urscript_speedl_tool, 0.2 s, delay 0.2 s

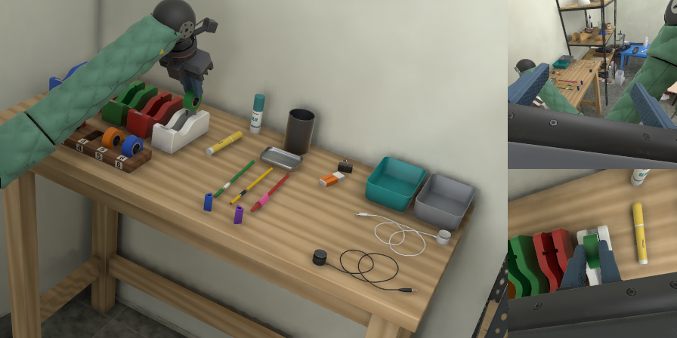R -48 661 1392, 23 89 40, 86 0 -51, 18. L -530 303 1034, 98 14 -15, -19 33 -92, 110. Camera 777, 7 52 85, 99 -13 0

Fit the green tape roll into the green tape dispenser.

speedl(in_tool([0.021, -0.050, -0.028, 0.02, -0.06, -0.04]), a=5) # right
rq_move(253) # right
speedl(in_tool([0.000, 0.000, 0.000, 0.00, 0.00, 0.00]), a=5) # left
rq_move(0) # left
